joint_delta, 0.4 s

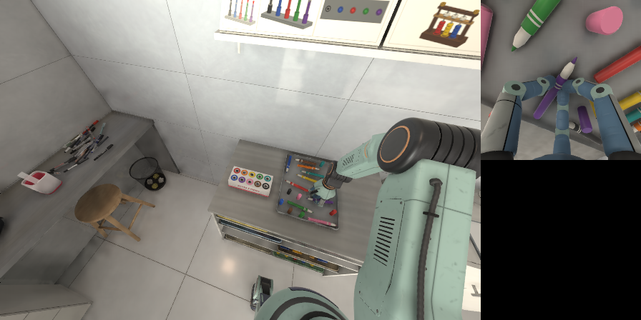R joints 3 49 102 0 23 -11, 483 -30 20, 1 0 -100, 99 12 0, 8, tips 0 -17 146, 6 7 143, -6 7 143. Torso joints 302. Base. Camera 41 233 787, 58 19 -79, 31 -95 0

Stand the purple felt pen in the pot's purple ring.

R497448503575572451492t500517491i487489490m513489490 B500500500
